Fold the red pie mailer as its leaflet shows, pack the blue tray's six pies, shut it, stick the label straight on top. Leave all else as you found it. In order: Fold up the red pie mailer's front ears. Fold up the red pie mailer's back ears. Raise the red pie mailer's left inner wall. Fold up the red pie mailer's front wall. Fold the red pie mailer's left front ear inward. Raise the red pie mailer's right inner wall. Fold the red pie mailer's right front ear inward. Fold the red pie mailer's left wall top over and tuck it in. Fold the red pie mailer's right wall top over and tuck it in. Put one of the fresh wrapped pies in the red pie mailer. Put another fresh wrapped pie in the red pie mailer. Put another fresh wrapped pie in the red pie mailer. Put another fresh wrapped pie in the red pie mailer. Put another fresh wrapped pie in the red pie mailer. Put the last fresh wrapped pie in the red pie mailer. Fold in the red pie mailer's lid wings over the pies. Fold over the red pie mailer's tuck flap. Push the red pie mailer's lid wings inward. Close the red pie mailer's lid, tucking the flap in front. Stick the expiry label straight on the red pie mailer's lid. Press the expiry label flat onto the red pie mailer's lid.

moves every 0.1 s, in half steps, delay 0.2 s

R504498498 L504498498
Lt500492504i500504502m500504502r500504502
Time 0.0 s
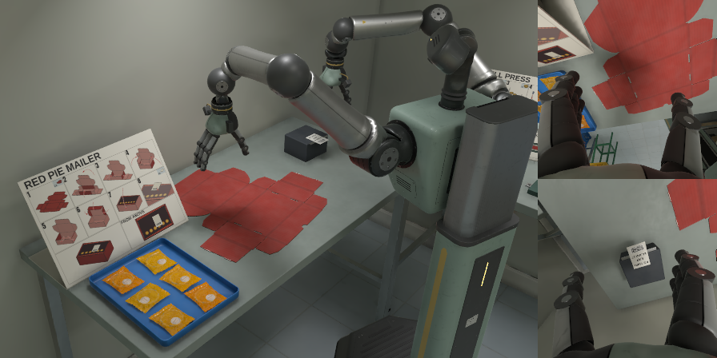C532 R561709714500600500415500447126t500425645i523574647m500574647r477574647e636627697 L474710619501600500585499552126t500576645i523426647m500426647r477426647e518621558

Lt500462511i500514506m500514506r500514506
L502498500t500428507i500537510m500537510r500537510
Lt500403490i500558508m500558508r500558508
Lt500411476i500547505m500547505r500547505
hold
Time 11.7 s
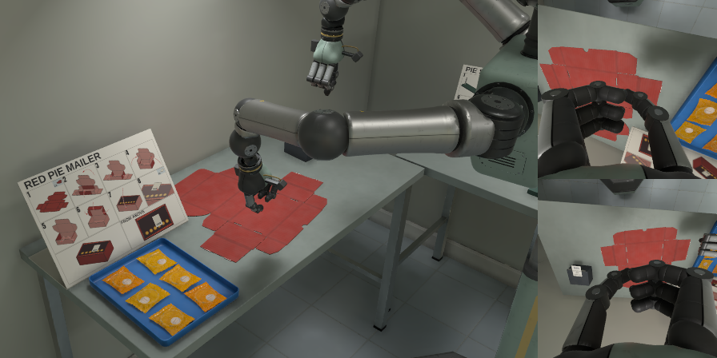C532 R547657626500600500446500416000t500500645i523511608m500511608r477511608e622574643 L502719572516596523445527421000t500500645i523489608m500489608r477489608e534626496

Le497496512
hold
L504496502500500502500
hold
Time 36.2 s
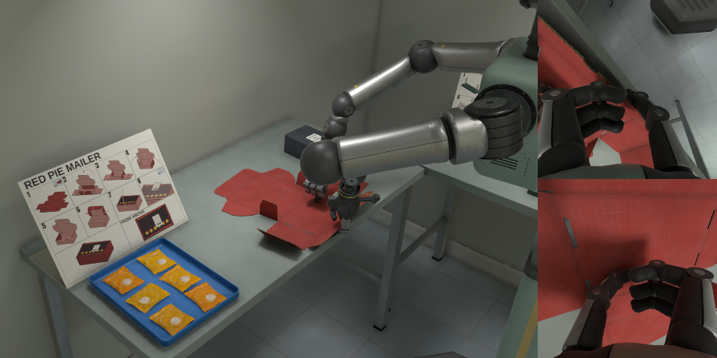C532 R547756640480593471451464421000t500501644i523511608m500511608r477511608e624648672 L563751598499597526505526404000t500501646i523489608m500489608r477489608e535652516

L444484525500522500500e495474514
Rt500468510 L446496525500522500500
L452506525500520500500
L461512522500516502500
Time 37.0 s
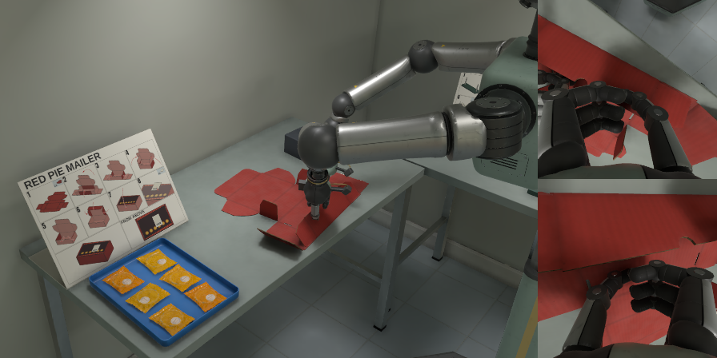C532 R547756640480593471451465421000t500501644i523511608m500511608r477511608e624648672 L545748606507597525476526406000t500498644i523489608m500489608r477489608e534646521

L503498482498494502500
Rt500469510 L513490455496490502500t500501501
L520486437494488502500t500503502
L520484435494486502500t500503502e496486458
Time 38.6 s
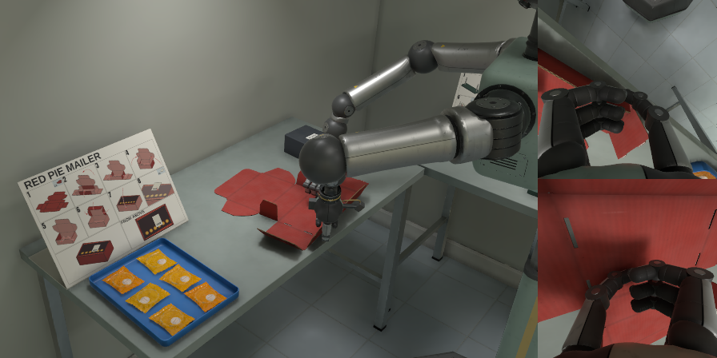C532 R547757640480594471451465421000t500502642i523511608m500511608r477511608e624648672 L550747579502598517487517402000t500500645i523489608m500489608r477489608e534643501

L439500559500520500500
L459500552500522500500t500500501e497490558
L478498541500522500500e499492544
L488498533500522502500e500494540
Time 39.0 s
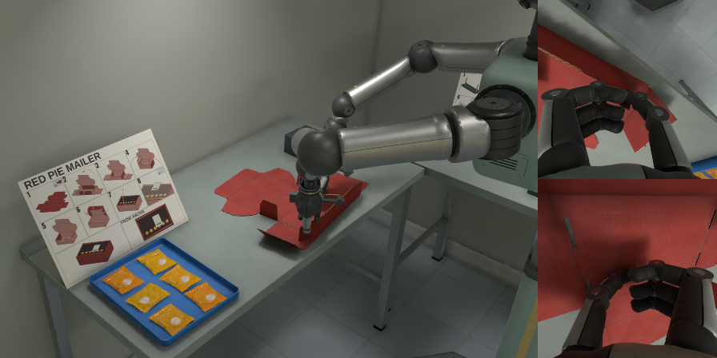C532 R547756640480594471451465421000t500501643i523511608m500511608r477511608e624648672 L536747588504599517478517404000t500500645i523489608m500489608r477489608e533642510

Rt500467511e493514490 L492500532500524500500t500499500e504498538
L498500532500524500500e504498534
L506502530500522500500t500498499e504498534
Rt500468511 L512502531500522500500
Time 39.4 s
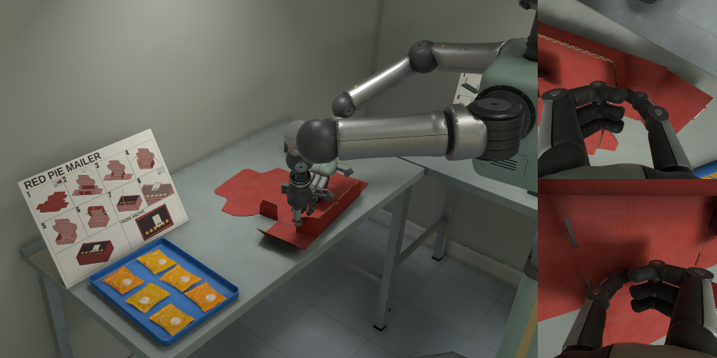C532 R547756640480594471451465421000t500501643i523511608m500511608r477511608e624648673 L533747596507599516462517409000t500501646i523489608m500489608r477489608e533641519

L512500529500524500500
L513500523500530500500
L517500515500536500500
L517500511500536500500t500499499
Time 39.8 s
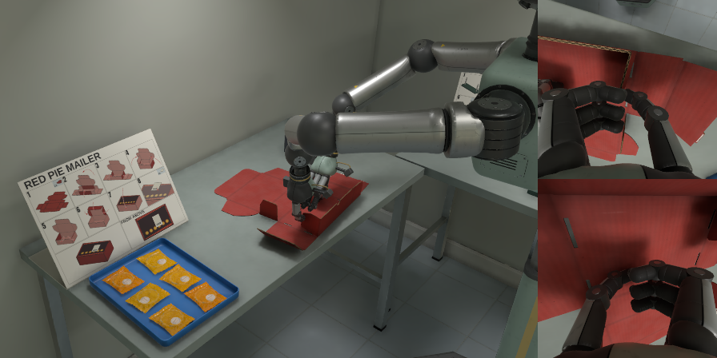C532 R547756640480594471451465421000t500502643i523511608m500511608r477511608e624647672 L535747602510598514447517417000t500500645i523489608m500489608r477489608e534640527

L519500511500538500500
L519502511500538500500
L519502511500538500500
L518500507500536500500
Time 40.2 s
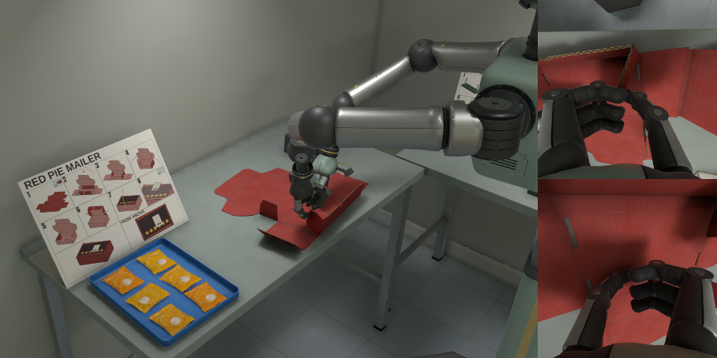C532 R547756640480593471451465421000t500502643i523511608m500511608r477511608e624647672 L539747605513598511426517435000t500499645i523489608m500489608r477489608e535639532

L520500503500532500500e505488520
Rt500466511 L520500501500530500500e505486518
L522500501500530500500
Rt500466510 L522502499500530500500t500501500
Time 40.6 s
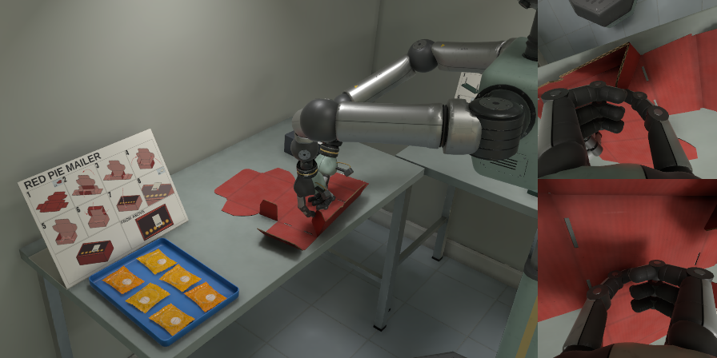C532 R547756640480593471451464421000t500502643i523511608m500511608r477511608e624647672 L543747606516598507411517457000t500499644i523489608m500489608r477489608e536637537

L522500497500530500500t500501501
L533500492500528500500
L541500484500524500500
L531502486
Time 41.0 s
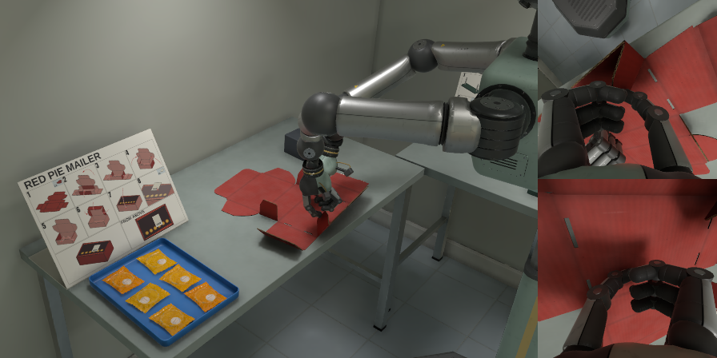C532 R547756640480593470451464421000t500502644i523511608m500511608r477511608e624647672 L548747606517599504404517478000t500500645i523489608m500489608r477489608e537635540

L510496495
L492474504498484498500
R512528501t500467510 L480450507498470498500
R510492503502500498500 L473446510500462498500t500499499
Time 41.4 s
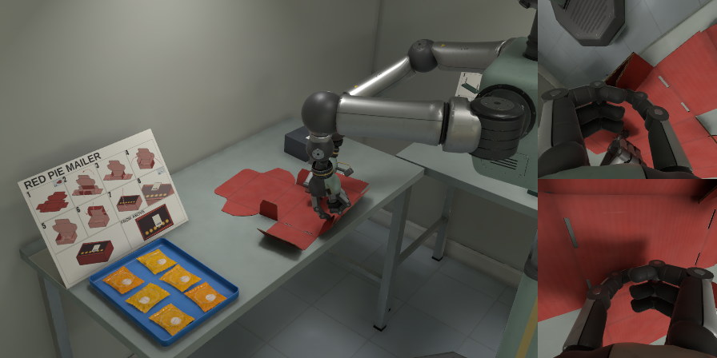C532 R547756640480593471451464421000t500502643i523511608m500511608r477511608e624647672 L554747603517599502402517489000t500501646i523489608m500489608r477489608e536634539

R512452509 L473456514502462498500
R528436530504508498500t500472507 L475470517502462498500e497494486
R549440549506514494500t500497501 L479484515504464496500e495500490
R566456564508514492500t500517496 L481494517504464494500
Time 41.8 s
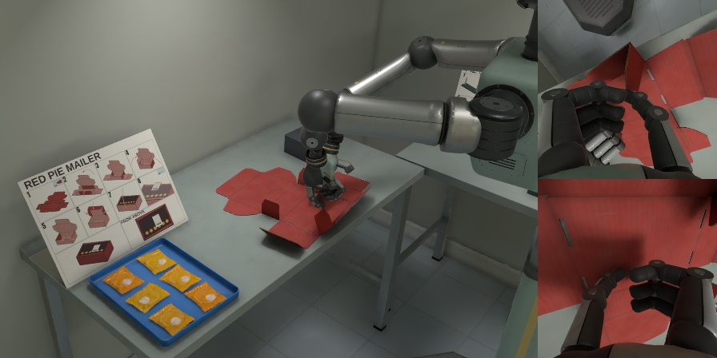C532 R547754640481594471451465420004t500489649i523511608m500511608r477511608e625644675 L549738605517598506407518468000t500500645i523489608m500489608r477489608e535631534

R570472568506510492500t500522495e548466537 L479502519506464494500
R570488574504504494500t500520495 L475506521506462492500
R568498576504496496500t500515495 L473508520506462492500
R570504576502492496500t500510496 L475510521506462494500
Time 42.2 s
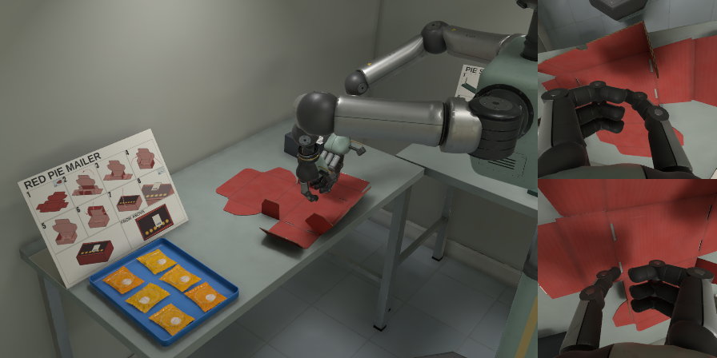C532 R560742654482596478442472424009t500484651i523511608m500511608r477511608e636635685 L543735610518597515422523442000t500500645i523489608m500489608r477489608e534632531

R568508576502492498500 L481516519504466494500
R562522572502492498500e535502516 L487538525504476494500
R556534565502494498500t500502499e526508509 L490560533506486496500
R539538548e512518505 L494564528506496498500
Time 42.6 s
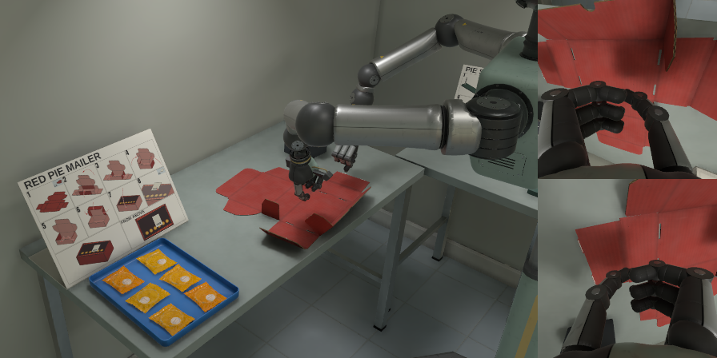C532 R574743671485597479444475421000t500498646i523511608m500511608r477511608e649633692 L538737615518596523442529424000t500500645i523489608m500489608r477489608e534637529

R526536532e506520500 L499554520
R513522515e498514498 L502534508502500500500
R504506502
L500498496502500500500
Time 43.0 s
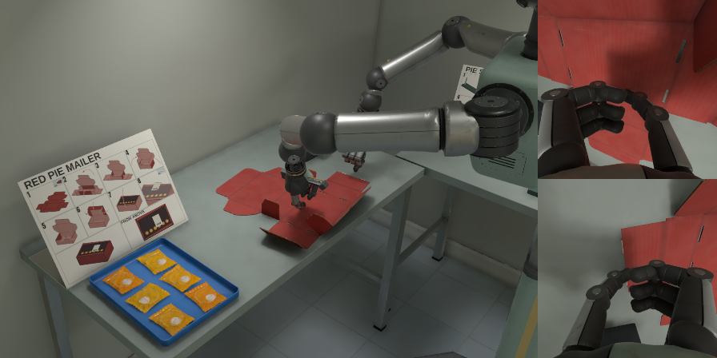C532 R583751682487597480446476419000t500500645i523511608m500511608r477511608e654635694 L536750622519594527448533421000t500500645i523489608m500489608r477489608e537646536

hold
hold
hold
R500500498 L502498498
